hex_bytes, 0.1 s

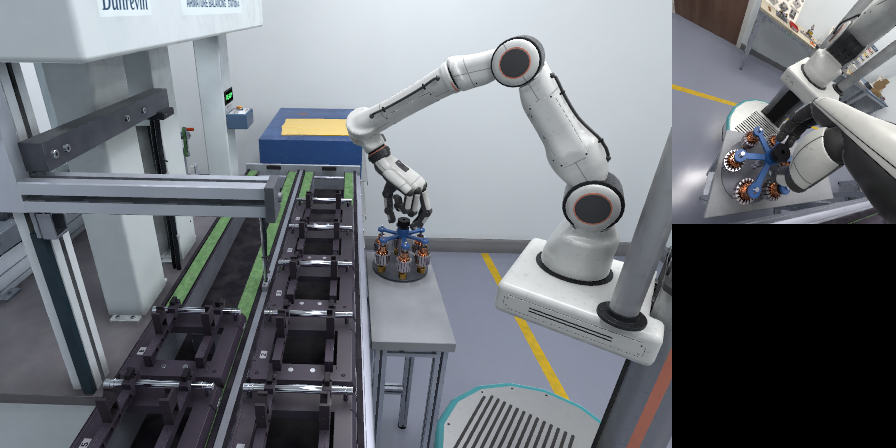R 203 549 1148, -2 100 -1, 90 1 -44, 46, tips 21 32 177, 34 100 178, 9 100 178, -14 57 94, -30 56 84. Base. Camera 1494, 0 44 90, 100 -1 0

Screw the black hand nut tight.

7FA7F87FB7FB7F8597CD28008298008007C78008007D2800800800800800800800800800800
